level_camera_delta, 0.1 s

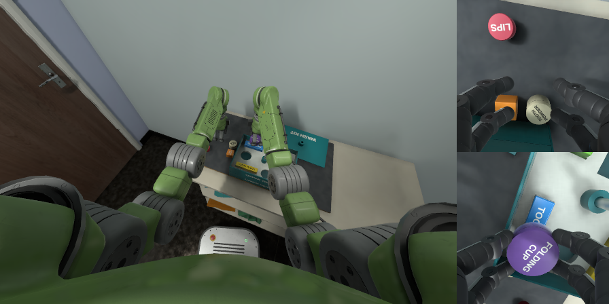R 138 624 463, 0 100 1, 2 1 -100, 39, tips 19 -27 146, 18 28 146, -18 28 146, -18 -28 146. L -42 670 520, 0 100 0, 25 0 97, 40, tips 19 28 147, 18 -28 147, -18 -28 147, -18 28 146. Base. Camera 788, 0 85 52, 100 0 0

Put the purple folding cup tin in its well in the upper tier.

R471520465499530500485t499511497i500485496m500485496r500516496 L500500500500500500501i500500500m500500500r500500500 B500500500
